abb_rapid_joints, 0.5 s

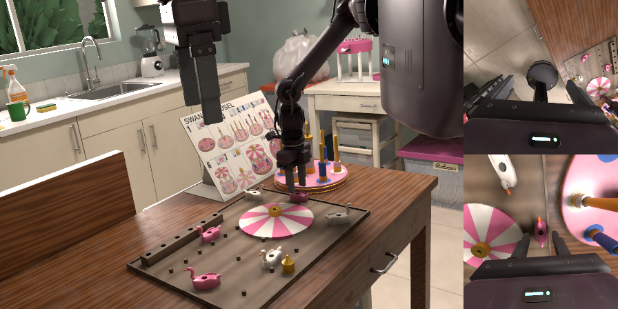R joints 81 102 -126 99 -45 -5 131, 226 -539 57, 0 -1 -100, -72 -70 1, 46. L joints 149 30 -126 106 -76 46 167, 444 159 478, 0 0 -100, 21 -98 0, 110. Torso joints 808. Base. Camera 424 702 586, -1 -95 -31, -99 6 -13
T_ROB_R: MoveAbsJ [81.2,101.9,-126.4,99.5,-45.1,-5.4,130.8], vmax, fine, tool0;
T_ROB_R: g_MoveTo 46.3;
T_ROB_L: MoveAbsJ [149.0,30.1,-126.4,105.9,-76.4,46.4,166.9], vmax, fine, tool0;
T_ROB_L: g_MoveTo 110.0;
Set_torso [807.6];
Set_base [0.0,0.0,0.0];

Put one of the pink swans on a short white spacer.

T_ROB_R: MoveAbsJ [79.1,97.3,-130.8,96.2,-38.1,-3.7,132.6], vmax, fine, tool0;
T_ROB_L: MoveAbsJ [149.1,30.2,-126.4,106.0,-76.4,46.4,166.9], vmax, fine, tool0;
Set_base [0.1,0.0,0.0];
